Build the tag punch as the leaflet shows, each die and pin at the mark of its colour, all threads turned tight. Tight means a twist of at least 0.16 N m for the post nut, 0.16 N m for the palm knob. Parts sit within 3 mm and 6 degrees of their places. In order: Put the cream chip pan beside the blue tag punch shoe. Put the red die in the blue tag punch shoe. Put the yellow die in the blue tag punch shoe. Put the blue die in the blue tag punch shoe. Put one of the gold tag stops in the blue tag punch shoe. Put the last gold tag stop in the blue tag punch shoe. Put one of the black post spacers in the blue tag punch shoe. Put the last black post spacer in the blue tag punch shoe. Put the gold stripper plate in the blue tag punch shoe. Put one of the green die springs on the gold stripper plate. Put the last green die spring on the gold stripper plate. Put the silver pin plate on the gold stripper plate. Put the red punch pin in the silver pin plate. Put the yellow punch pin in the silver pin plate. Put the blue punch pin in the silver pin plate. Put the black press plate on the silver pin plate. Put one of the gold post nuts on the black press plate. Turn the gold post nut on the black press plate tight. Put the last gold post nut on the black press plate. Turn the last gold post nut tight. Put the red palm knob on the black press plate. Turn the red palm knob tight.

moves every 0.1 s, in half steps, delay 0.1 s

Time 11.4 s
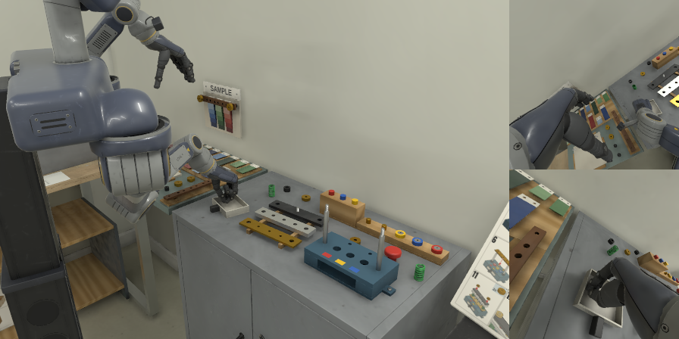C524 R472659551500600500589500546000t515544623i522551626m507550624r490540563l479540557e426612462 L440563554500600499426500433096t515512623i521394624m504394625r487393622l472396602e361555563

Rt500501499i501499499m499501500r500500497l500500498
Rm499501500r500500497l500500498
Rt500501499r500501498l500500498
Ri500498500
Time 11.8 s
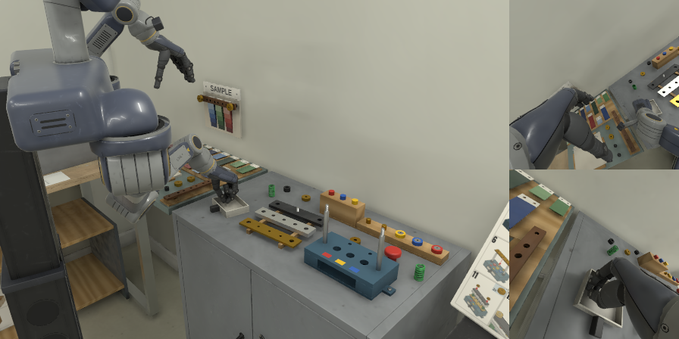C524 R472659551500600500589500546000t515543623i524551625m506551624r490540560l479540554e426612462 L440563554500600499426500433096t515512623i521394624m504394625r487393622l472396602e361555563

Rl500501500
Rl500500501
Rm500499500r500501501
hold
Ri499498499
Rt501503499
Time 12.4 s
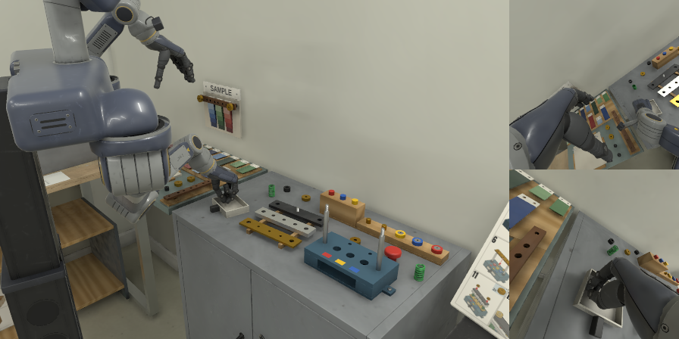C524 R472659551500600500589500546000t515542623i524550626m506551625r490542560l479540555e426612462 L440563554500600499426500433096t515512623i521394624m504394625r487393622l472396602e361555563

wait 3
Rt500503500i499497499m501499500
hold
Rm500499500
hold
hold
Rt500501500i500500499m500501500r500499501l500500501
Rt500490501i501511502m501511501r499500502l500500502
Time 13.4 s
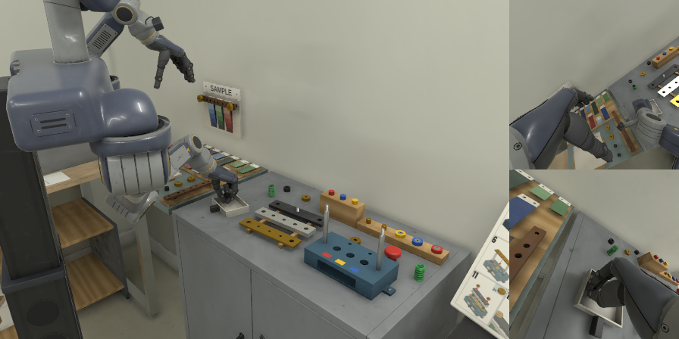C524 R472659551500600500589500546000t515543624i524551626m506551625r490542560l479540555e426612462 L440563554500600499426500433096t515512623i521394624m504394625r487393622l472396602e361555563

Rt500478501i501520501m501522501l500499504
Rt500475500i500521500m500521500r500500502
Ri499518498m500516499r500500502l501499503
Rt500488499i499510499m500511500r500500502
